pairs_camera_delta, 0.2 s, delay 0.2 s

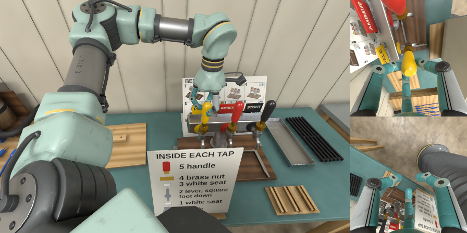R 447 226 199, 0 74 67, -99 9 -9, 35, tips 0 -25 147, 22 13 147, -22 13 146. L 102 -27 570, 0 74 67, 38 62 -69, 22, tips 0 23 146, 10 -16 144, -9 -13 143. Base. Head 45 42. Camera 671, 0 -74 -67

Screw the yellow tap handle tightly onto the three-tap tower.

R: position x=+1 y=+1 z=+0 rotation rx=+0.1 ry=-0.1 rz=+0.0 thumb thumb_x=+0 thumb_y=+0 thumb_z=+0 index index_x=+0 index_y=+0 index_z=+0 middle middle_x=+0 middle_y=+0 middle_z=+0 | L: position x=+3 y=-1 z=-1 rotation rx=+0.4 ry=+0.6 rz=+0.3 grip=-2 thumb thumb_x=+0 thumb_y=+0 thumb_z=+0 index index_x=+1 index_y=-1 index_z=+0 middle middle_x=+0 middle_y=+0 middle_z=+0 | base forward=+0 left=+0 turn_left=+0.0
